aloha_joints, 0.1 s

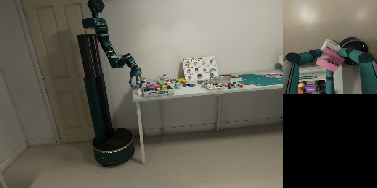R joints 36 36 74 15 -73 158, 545 -301 1032, 0 -1 -100, -97 22 0, 46, tips 0 -30 152, 27 16 152, -28 16 152. Torso joints 824. Base. Camera 1091 -1493 1396, -38 87 -31, 93 37 -9
[0.622, 0.632, 1.297, 0.257, -1.277, 2.754, 0.31, 0.000, -0.030, 0.152, 0.027, 0.016, 0.152, -0.028, 0.016, 0.152, 0.824, 0.000, 0.000, 0.000]

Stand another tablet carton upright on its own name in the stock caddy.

[0.623, 0.629, 1.304, 0.260, -1.280, 2.754, 0.21, 0.000, -0.023, 0.150, 0.012, 0.012, 0.147, -0.013, 0.013, 0.147, 0.824, -0.003, 0.000, 0.117]
